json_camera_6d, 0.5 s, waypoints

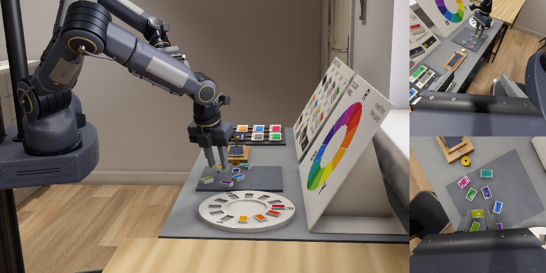R 36 70 1332, 21 84 51, 86 9 -50, 29. L -108 -187 1623, 29 82 -50, -94 16 -29, 110. Camera 453, -4 -97 -25
{"right": {"position": [0.036, 0.070, 1.332], "rotation": [0.460, -0.540, 0.705, 0.864, 0.089, -0.496], "gripper": 0.029}, "left": {"position": [-0.108, -0.187, 1.623], "rotation": [0.156, -0.555, -0.817, -0.943, 0.161, -0.290], "gripper": 0.110}}

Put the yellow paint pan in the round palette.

{"right": {"position": [0.039, 0.083, 1.237], "rotation": [0.838, -0.448, 0.311, 0.436, 0.206, -0.876], "gripper": 0.000}, "left": {"position": [-0.108, -0.187, 1.623], "rotation": [0.155, -0.555, -0.817, -0.943, 0.163, -0.290], "gripper": 0.110}}
